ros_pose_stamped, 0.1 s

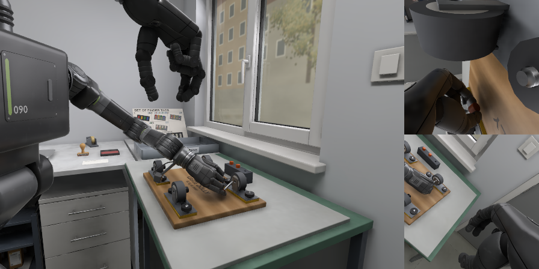R 416 -158 347, 0 0 -100, 82 58 0, 37, tips 15 21 124, 24 72 125, 6 73 125, -10 40 66, -22 39 59. L 536 153 49, 70 32 -64, -42 91 0, 3, tips 15 -34 124, 16 -60 125, 6 -44 64, -10 -41 57, -22 -41 52. Base. Camera 467 -503 335, 1 99 -15, 100 0 2
right_pose: {position: {x: 0.4157, y: -0.1583, z: 0.3469}, orientation: {x: 0.459, y: 0.888, z: 0.000, w: 0.001}}
right_gripper: {position: 0.0368}
right_thumb: {thumb_x: 0.0148, thumb_y: 0.0209, thumb_z: 0.1244}
right_index: {index_x: 0.0235, index_y: 0.0724, index_z: 0.1255}
right_middle: {middle_x: 0.0060, middle_y: 0.0729, middle_z: 0.1249}
right_ring: {ring_x: -0.0096, ring_y: 0.0402, ring_z: 0.0657}
right_little: {little_x: -0.0216, little_y: 0.0393, little_z: 0.0590}
left_pose: {position: {x: 0.5364, y: 0.1526, z: 0.0485}, orientation: {x: -0.194, y: 0.883, z: 0.092, w: 0.416}}
left_gripper: {position: 0.0033}
left_thumb: {thumb_x: 0.0151, thumb_y: -0.0338, thumb_z: 0.1242}
left_index: {index_x: 0.0156, index_y: -0.0598, index_z: 0.1250}
left_middle: {middle_x: 0.0062, middle_y: -0.0443, middle_z: 0.0645}
left_ring: {ring_x: -0.0098, ring_y: -0.0407, ring_z: 0.0572}
left_little: {little_x: -0.0216, little_y: -0.0406, little_z: 0.0519}
base: {forward: 0.0000, left: 0.0000, turn_left: 0.000}

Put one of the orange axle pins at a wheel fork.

right_pose: {position: {x: 0.4156, y: -0.1583, z: 0.3470}, orientation: {x: 0.459, y: 0.888, z: 0.000, w: 0.001}}
right_gripper: {position: 0.0367}
right_thumb: {thumb_x: 0.0144, thumb_y: 0.0209, thumb_z: 0.1242}
right_index: {index_x: 0.0237, index_y: 0.0720, index_z: 0.1257}
right_middle: {middle_x: 0.0061, middle_y: 0.0722, middle_z: 0.1250}
right_little: {little_x: -0.0213, little_y: 0.0393, little_z: 0.0587}
left_pose: {position: {x: 0.5330, y: 0.1509, z: 0.0568}, orientation: {x: -0.205, y: 0.913, z: 0.076, w: 0.344}}
left_gripper: {position: 0.0000}
left_thumb: {thumb_x: 0.0181, thumb_y: -0.0593, thumb_z: 0.1143}
left_index: {index_x: 0.0204, index_y: -0.0368, index_z: 0.1147}
left_middle: {middle_x: 0.0062, middle_y: -0.0453, middle_z: 0.0623}
left_ring: {ring_x: -0.0099, ring_y: -0.0408, ring_z: 0.0571}
left_little: {little_x: -0.0213, little_y: -0.0406, little_z: 0.0515}
